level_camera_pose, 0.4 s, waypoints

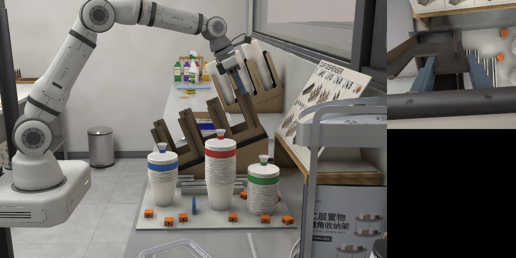R 161 254 1421, 43 90 0, 1 0 -100, 45. Camera 573, 0 26 96, 100 1 0
R540564605543590500501500400045

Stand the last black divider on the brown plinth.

R543571605543590500500500400035
